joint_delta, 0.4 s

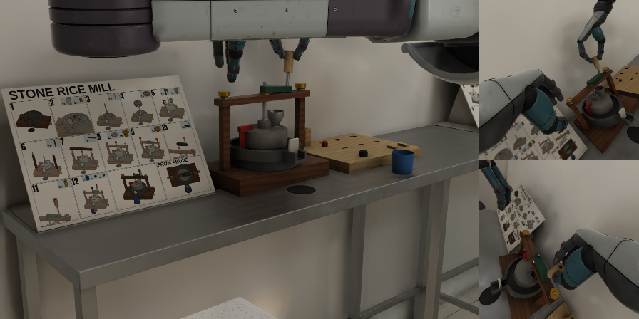R joints 112 49 -73 109 80 -64 22, 738 -85 316, 2 10 -100, 76 65 7, 13, tips 21 39 153, 34 74 154, 9 71 154. L joints 112 76 -82 137 49 -44 56, 634 190 305, 35 -24 -91, -84 36 -41, 40, tips 22 -28 153, 34 -89 155, 9 -88 154. Torso joints 437. Base. Camera -373 957 419, 76 -60 -25, -62 -78 0

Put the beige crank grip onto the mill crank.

R497501492502493510502487t500509497i498496499m499495498 L501500501500501499500499t500500500i501499500m500501500 B500500500
